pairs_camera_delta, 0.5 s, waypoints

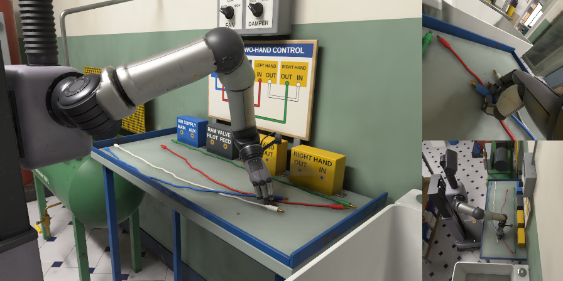R 155 154 855, 31 92 26, -2 28 -96, 2, tips 15 25 91, 16 44 92, 5 36 62, -8 34 56. Base. Camera 386, 1 -96 -27

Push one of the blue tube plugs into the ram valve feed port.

position x=+0 y=+0 z=+0 grip=-2 thumb thumb_x=+1 thumb_y=+7 thumb_z=-2 index index_x=+1 index_y=-6 index_z=-3 middle middle_x=+0 middle_y=+0 middle_z=-3 ring ring_x=+0 ring_y=+0 ring_z=-3
